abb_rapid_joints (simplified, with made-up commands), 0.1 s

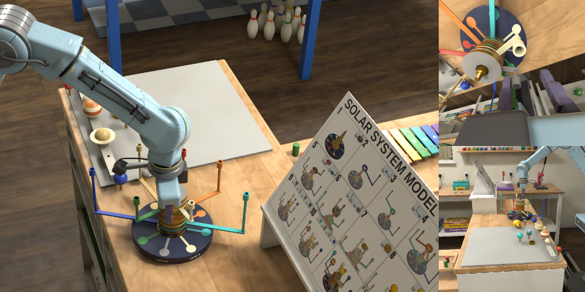R joints 20 34 -4 95 -13 60 -30, 551 -205 155, 0 0 -100, -19 -98 0, 44. Torso joints 494. Base. Camera 239 -1226 1236, 29 70 -66, 94 -35 4
MoveAbsJ [19.6,33.8,-4.4,95.4,-12.8,59.7,-30.4], v10, fine, tool0;
g_MoveTo 43.7;
Set_torso [494.2];
Set_base [0.0,0.0,0.0];

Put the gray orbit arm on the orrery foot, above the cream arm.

MoveAbsJ [19.1,32.9,-4.5,94.9,-13.4,61.4,-30.4], v40, fine, tool0;
